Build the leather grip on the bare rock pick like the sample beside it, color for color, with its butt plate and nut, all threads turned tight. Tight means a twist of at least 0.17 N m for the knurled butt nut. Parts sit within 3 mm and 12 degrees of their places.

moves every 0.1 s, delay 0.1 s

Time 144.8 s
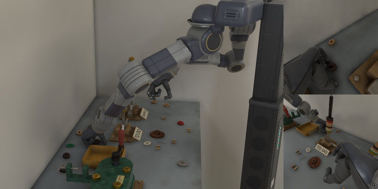C520 R524662673508586450401500485024t516520606i516574608m507543574r490540566l479539560e620627725 L453695631517591537591500458025t516481607i516425607m507456574r490460566l478461560e496596551

hold
Lt500497500i500504501
Lt500496500
Li501505500
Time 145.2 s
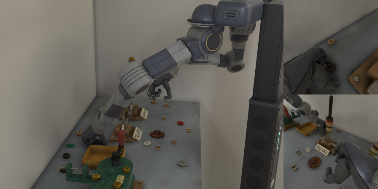C520 R524662673508586450401500485024t516520606i516574608m507543574r490540566l479539560e620627725 L453696631517591537591500458022t516478607i517428608m507456574r490460566l478461560e496596551

Li501505500
Lt501497500i501505500
Li501505500
Lt500497500i500505500
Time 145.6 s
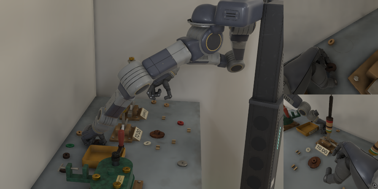C520 R524662673508586450401500485024t516520606i516574608m507543574r490540566l479539560e620627725 L453696631517591537591500458015t517475607i518434608m507456574r490460566l478461560e496596551

Lt500501499i500501499
Lt500498498i500503498m500500499r500500499l500500499
Lt500496498i501505497m500500497r500500497l501500497
Lt500494499
